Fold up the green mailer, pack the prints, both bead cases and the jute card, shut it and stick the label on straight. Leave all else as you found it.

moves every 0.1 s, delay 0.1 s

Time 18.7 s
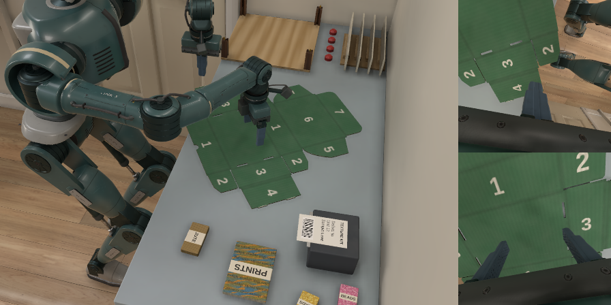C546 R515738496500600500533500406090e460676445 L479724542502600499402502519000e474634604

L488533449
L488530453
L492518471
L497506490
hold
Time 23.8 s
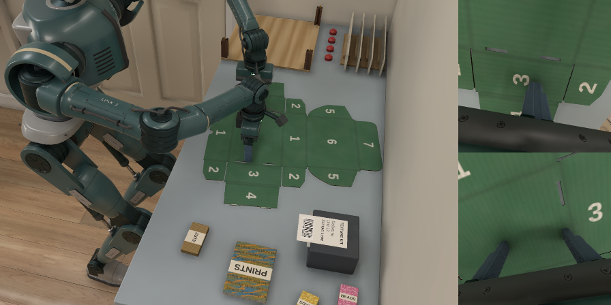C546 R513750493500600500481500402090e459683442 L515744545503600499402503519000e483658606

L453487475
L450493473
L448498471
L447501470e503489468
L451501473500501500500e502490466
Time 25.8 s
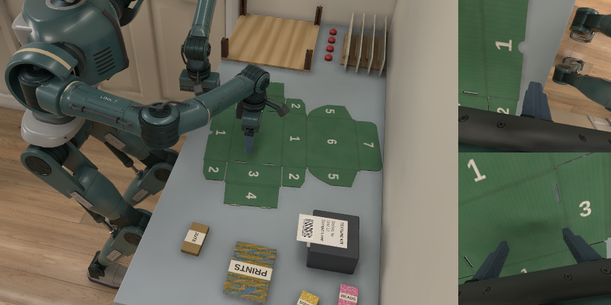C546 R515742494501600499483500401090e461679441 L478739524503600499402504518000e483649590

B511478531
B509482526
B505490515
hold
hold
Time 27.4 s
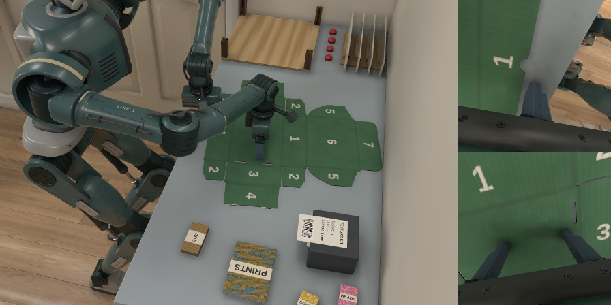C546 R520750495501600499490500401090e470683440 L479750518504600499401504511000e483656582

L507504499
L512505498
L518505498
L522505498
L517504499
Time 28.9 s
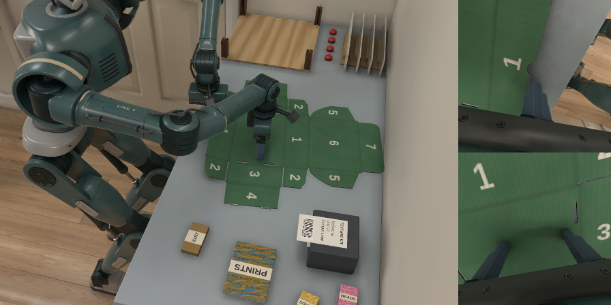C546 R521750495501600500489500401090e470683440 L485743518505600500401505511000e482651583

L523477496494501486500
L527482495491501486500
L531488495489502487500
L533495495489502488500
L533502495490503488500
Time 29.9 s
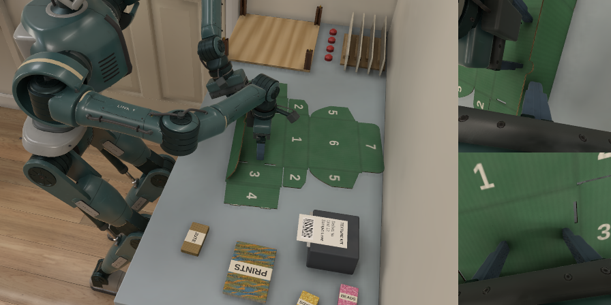C546 R521750495501600500489500401090e470683440 L510738515544584469413549510000e481656597

L514523499496502495500e504520501
L513524499
L514526499
L513526499
hold
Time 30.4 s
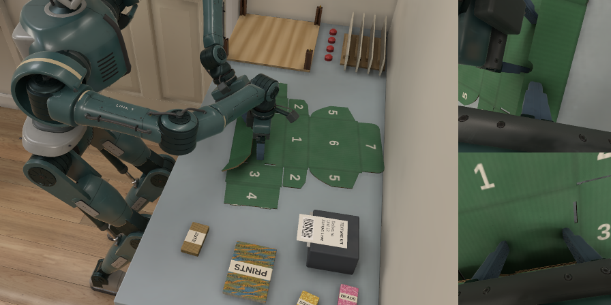C546 R521750495502600499489500401090e470684440 L514742514549579463417556509000e481660598

hold
hold
hold
hold
hold
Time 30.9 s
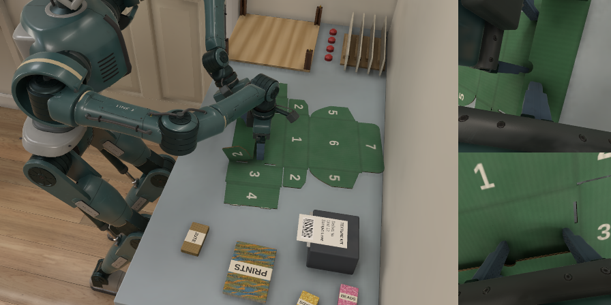C546 R521750495502600499489500401090e470684440 L515744514548579463417555510000e482661597

hold
hold
L505503503500500501500
L502490507500501501500
L500480510
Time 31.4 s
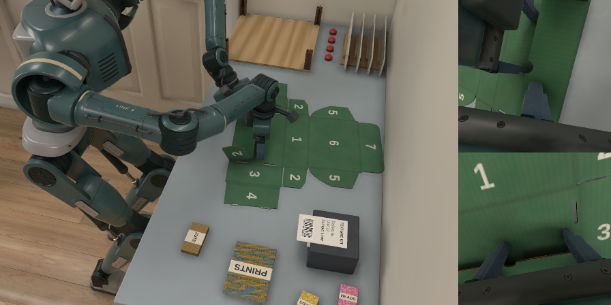C546 R521750495501600500489500401090e470683440 L515743514547580463416554510000e481659599

L497473512501500500500e490475512
L490469514503500503500
L484469519505497507500
L483477522503489511500
L484487523500481514500
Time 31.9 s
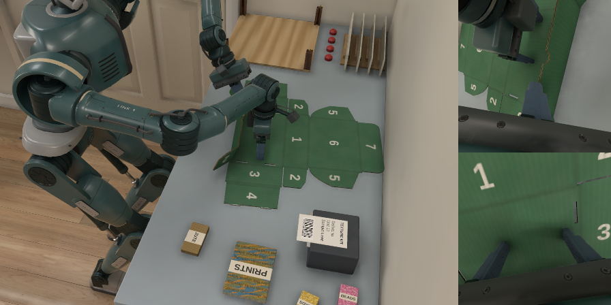C546 R521750495501600500489500401090e470683440 L509728522543584468413548509000e474645605

L485495524497475517500e489493514
L486499525496471518500e490496515
L487500525496469517500e491499515
L486502524497469516500e492500513
L486506520499469515500
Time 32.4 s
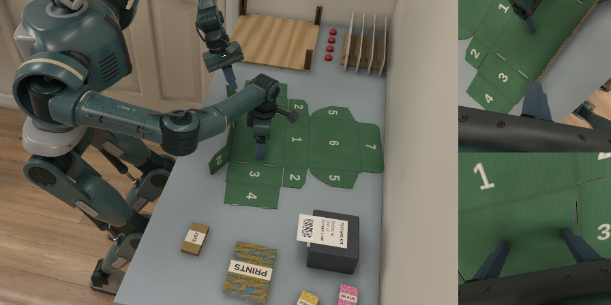C546 R521750495501600500489500401090e470683440 L501725536529594479410519461000e468643614

L486511515500468515500
L488518509501468514500
L491524504502468513500
L495528500503467511500e516516486
L500528500504467510500e516519486
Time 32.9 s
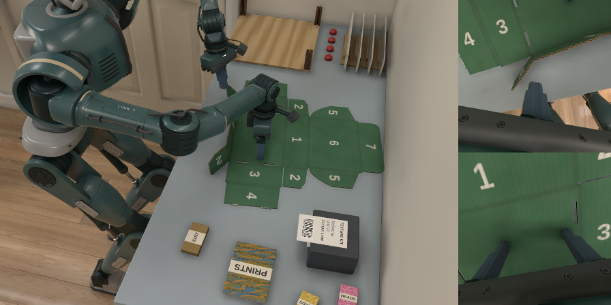C546 R521750495501600500489500401090e470683440 L494734541512599492446500416000e472648610

L503527503504470509500
L507524506504474508500
L518515514502484505500
L529507519
L536502514
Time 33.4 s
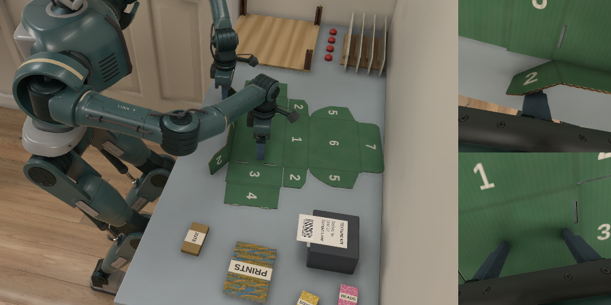C546 R521750495501600500489500401090e470683440 L499745546500600500487500401000e476655608

L539501501
L537501486
L531501474
L521501460495500500500
L514503448490501499500e510508473
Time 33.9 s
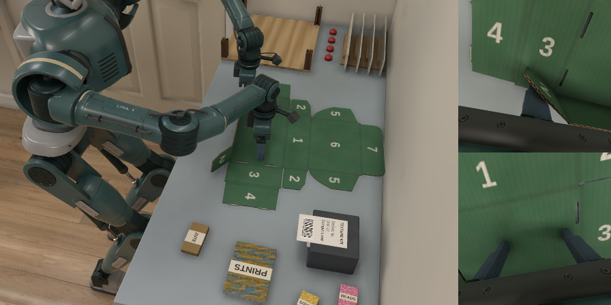C546 R522750494502600501488501401088e470683439 L515744544499600501488501401000e480660600

L497503447487501500500
L483502463488500502500
L478501475490500502500
L481501487493500501500
L487501495
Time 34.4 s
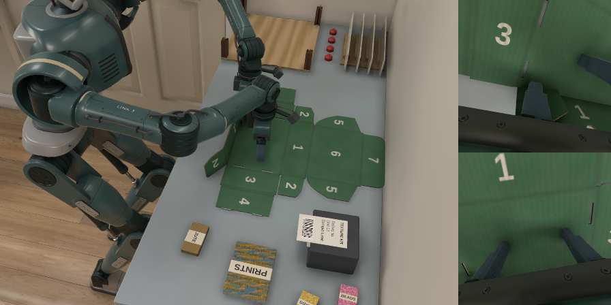C546 R521750494501600499489500401090e470683440 L511745524498598481487481403000e482662597

L493501500
L503494504502501502500
L511485508504501501500
L519475513507500499500
L520469518508500499500
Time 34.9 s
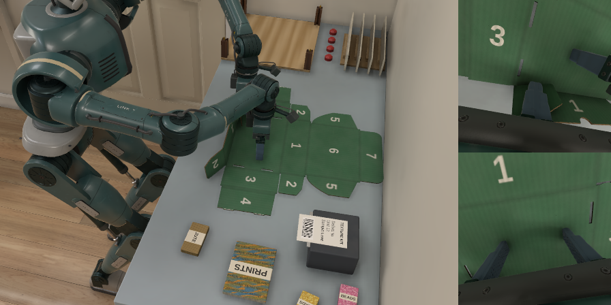C546 R520750495500600500490500401090e470683440 L512740526498599483487483402000e481658597

L522469524509500499500
L526474530509500500500
L535485536507500500500
L543497539505500500500
L550511533503500500500
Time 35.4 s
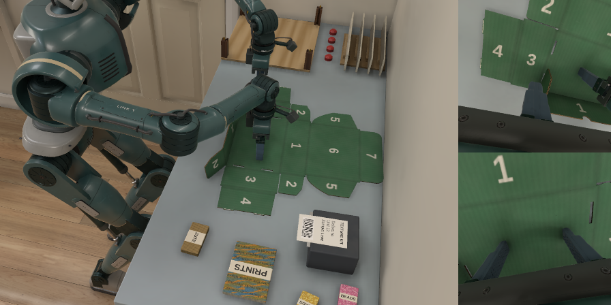C546 R520750495500600500490500401090e470683440 L526726542500600497487497401000e480655598

L553520522
L548522514
L542520511
L537518509
L524513505
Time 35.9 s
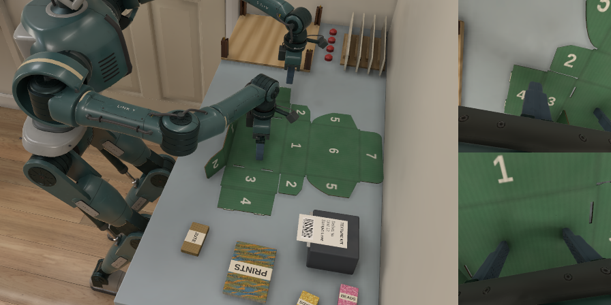C546 R520750495500600500490500401090e470683440 L550735553499600500487499401000e485669583

hold
L503502500
L502502500
L502504499
L504514490500502500500
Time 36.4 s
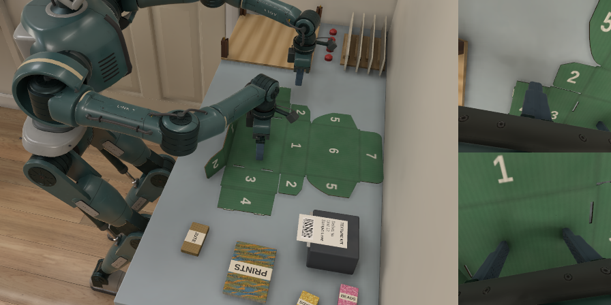C546 R520750495500600500490500401090e470683440 L554737554500600500487500401000e486671581

L506526481500503499500
L505529480500503500500
L504525486501503500500
L503520492
L502515496
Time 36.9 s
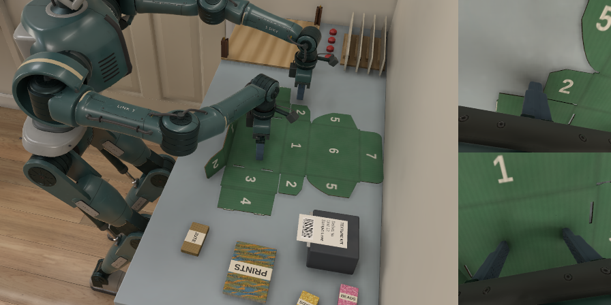C546 R520750495500600500490500401090e470683440 L556748546500600500482501402000e485682567

L502508498
L501507496
L500507491
L499507486
L498507486
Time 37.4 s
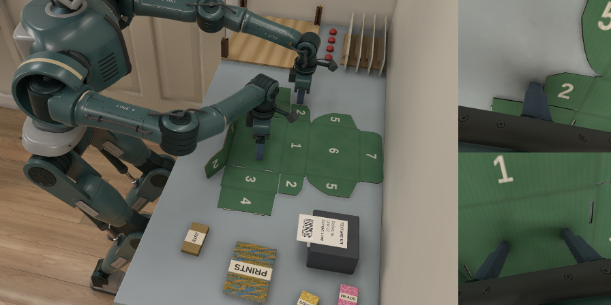C546 R520750495501600500490500401090e470683440 L556749545501600501483502402000e485683564

L498507490
hold
hold
L498500490
L498494489
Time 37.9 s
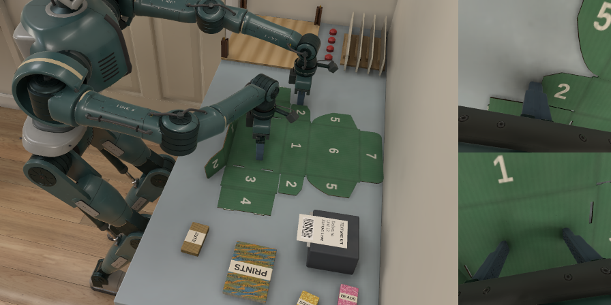C546 R520750495501600500490500401090e470683440 L556749545502600503483503402000e485682564

L498487488
L497483487
L497481485
L496480483
L495481479
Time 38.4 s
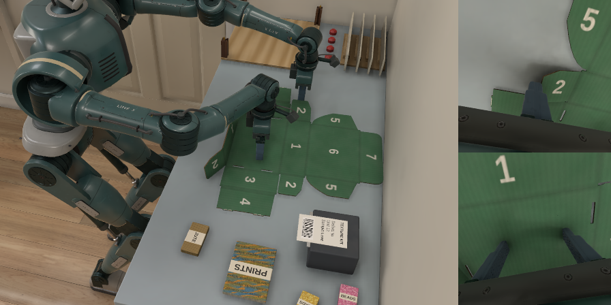C546 R521750495500600500490500401090e470683440 L556740542502600502482502402000e485676566

L495485476
L495489474
L494494473498501501500
L494499472496501502500
L494504471494500502500
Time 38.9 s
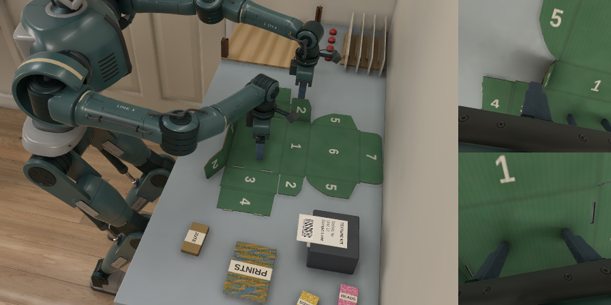C546 R521750495501600500490500401090e470683440 L553731530502600500482500402000e484673559

L494509471493500502500
L494514473493500502500
L495516476493500502500
L496516478493500502500
L496519482493500502500
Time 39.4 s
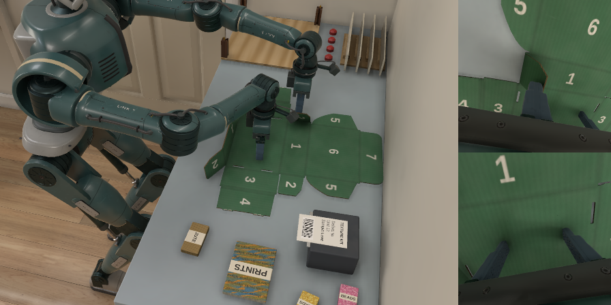C546 R521750495500600500490500401090e470683440 L550736516499599487482487402000e482678552

L496522484493501502500
L494525486493501502500
L492525487494502502500
L496516493
L499508497
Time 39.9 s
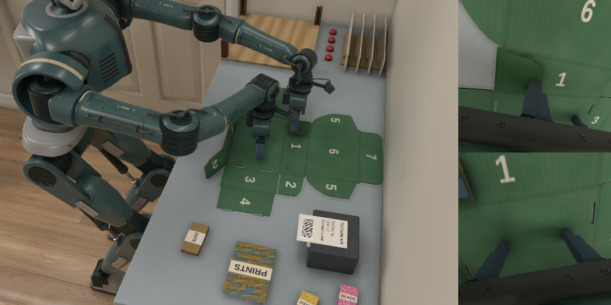C546 R521750495501600500490500401090e470683440 L547746509496597476481476405000e482683553

hold
hold
R500504500500500501460 L504495502502500500540
R500493498500500500460 L508482508505499500540
R500481490500502500460 L510471515507499498540e496488486
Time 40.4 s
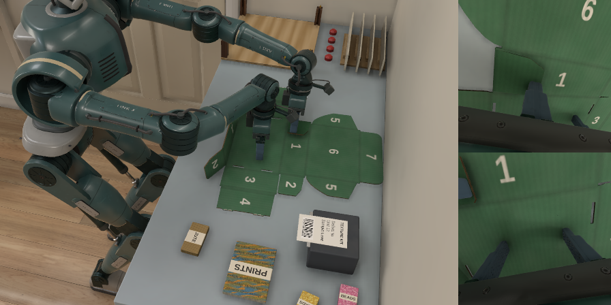C546 R521750495500600499490499401090e470683439 L548745510496597478481478404006e481682550

R500470481501505500500 L506467516508499498540e500483497
R501476477501505500500 L503474513507500498540e508477521
R503486477500503500460 L498484508506500497540e510475535
R504492478499502501460 L493489506505499497540e508477533
R505492478500502501460 L491489504504500497540e504479525
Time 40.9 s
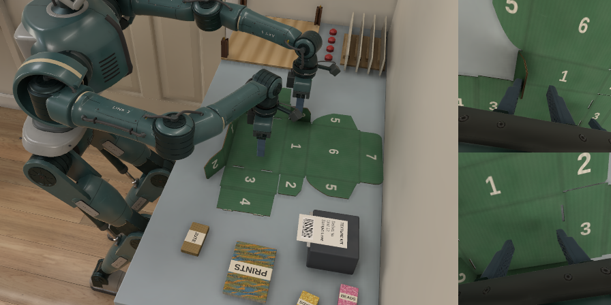C546 R522739484500600500483500401062e467677431 L549732516500600490482491402051e484671559

R506494476500501500460 L488492501504500495534
R509498474500501500460 L480498496503500493500
R510501472500500500460 L474502492503500492500
R511502471 L471504491502500491500
R513502464 L468513491500499487500
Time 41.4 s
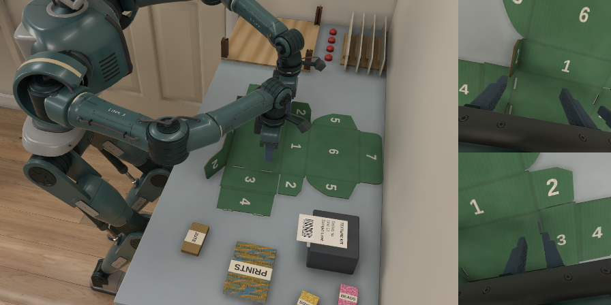C546 R526737470500600500482500402017e465677426 L540729514513599497482499402090e484659572

R516502457 L464524491498499484500
R518502452 L469533492497500487500
R519502449 L480537494498501492500
R514502463 L491533497
R506501485 L497524499500500499500
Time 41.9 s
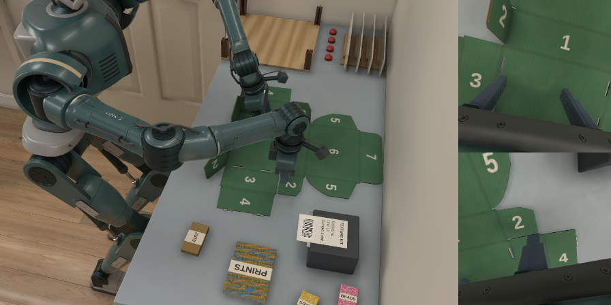C546 R535738446499600500482500402000e464678423 L526744510534594494481501402090e484657574

L500516500
R500500501 L500515500
L500516500
hold
hold
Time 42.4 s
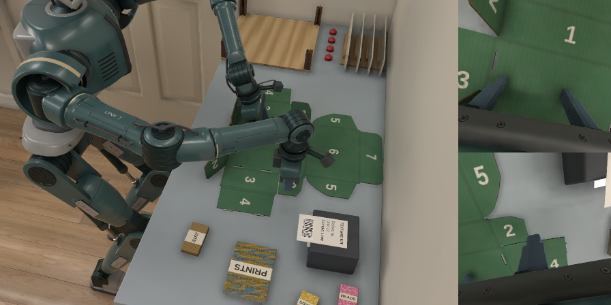C546 R535738445500600500482500402000e464677424 L526748510536593493482500402089e484658573

hold
hold
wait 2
R503503499
R504503499
hold
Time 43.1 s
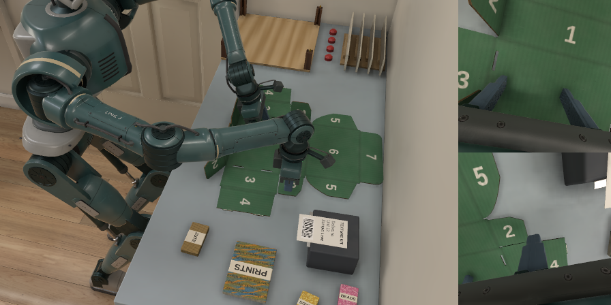C546 R536738445500600500482500402000e464678424 L526748510535593493482500402089e484659573

hold
hold
R500520501501501500500
R499536502
R499536501
R501522501
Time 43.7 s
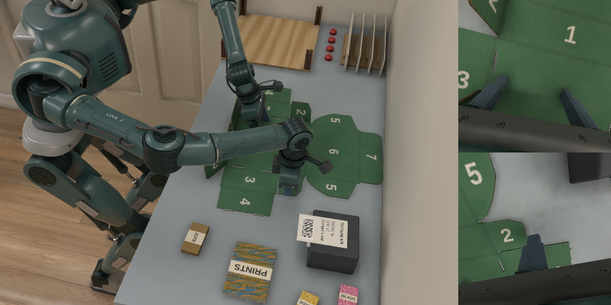C546 R535747445500600500481500402000e464683424 L526748510535593493482500402089e484659573

R502512502
R503506503
R504504508
R505504514
R504504512
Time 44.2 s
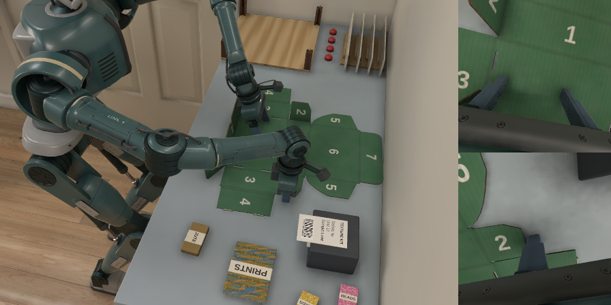C546 R536751447500600500481500402000e465684427 L526748510535593493482500402089e484659573

R503504509501500500500
hold
hold
R503498509
R503491510
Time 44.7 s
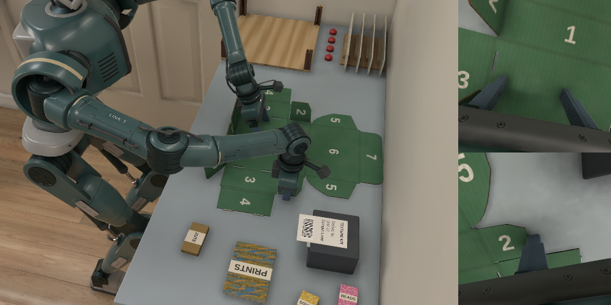C546 R536751447500600498480498402000e465684427 L526748510535593493482500402089e484659573

R503484511
R503482513
R503480515
R504480518
R504482521
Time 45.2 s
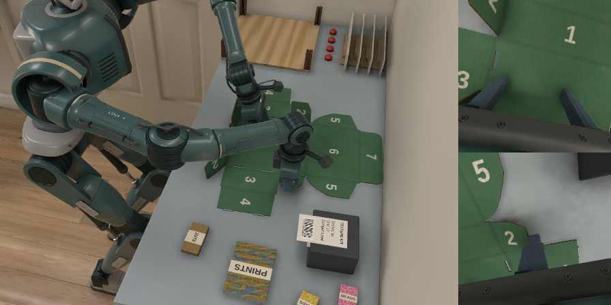C546 R536741450500600499480499402000e466679428 L526748510535593493482500402089e484659573

R505486522
R505490524
R506492524
R507496525504500500500
R507500526506500499500
